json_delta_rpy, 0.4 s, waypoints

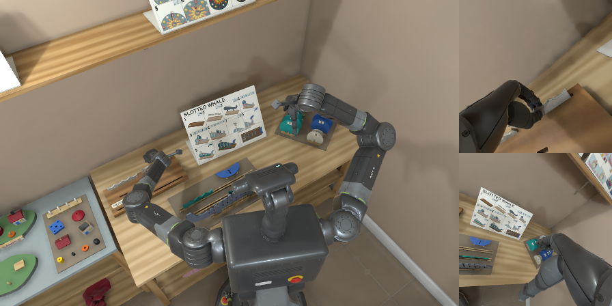R 408 -156 516, 0 0 -100, 100 0 0, 96, tips 15 -12 123, 21 106 124, 4 106 125, -13 107 122, -28 104 102. L 647 442 61, 13 18 -98, -89 -41 -19, 1, tips 15 -38 124, 24 -54 126, 7 -54 125, -10 -42 56, -22 -42 51. Base. Camera -367 140 1360, 62 -5 -79, -14 -99 -4

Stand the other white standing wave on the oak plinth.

{"right": {"position": {"x": 0.3, "y": -0.3, "z": -0.2}, "rotation": {"roll": 0.1, "pitch": 0.0, "yaw": 0.0}}, "left": {"position": {"x": 5.5, "y": -4.2, "z": -6.6}, "rotation": {"roll": -3.4, "pitch": 1.5, "yaw": 1.0}, "grip": 0.00, "thumb": {"thumb_x": 2.0, "thumb_y": -15.5, "thumb_z": -5.8}, "index": {"index_x": -1.9, "index_y": 8.5, "index_z": -2.9}, "middle": {"middle_x": -1.0, "middle_y": 6.1, "middle_z": -3.1}, "ring": {"ring_x": -0.1, "ring_y": 0.2, "ring_z": 0.3}, "little": {"little_x": 0.5, "little_y": 0.4, "little_z": 0.2}}}
